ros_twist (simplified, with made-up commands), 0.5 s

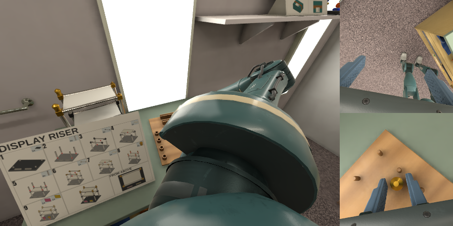R 137 -790 31, 7 -49 -87, -99 -13 -1, 35. L 415 339 300, 0 0 -100, 0 -100 0, 110. Base. Head -64 38. Camera 67 -77 572, 34 -71 -62, -90 -44 0

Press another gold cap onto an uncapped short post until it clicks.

right_twist: {linear: {x: -0.002, y: 0.001, z: 0.000}, angular: {x: 0.00, y: 0.00, z: 0.00}}
right_gripper: {position: 0.000}
left_twist: {linear: {x: 0.000, y: 0.000, z: 0.000}, angular: {x: 0.00, y: 0.00, z: 0.00}}
left_gripper: {position: 0.110}
cmd_vel: {linear: {x: 0.000, y: 0.000}, angular: {z: 0.000}}
head: {pan: 0.00, tilt: 0.00}
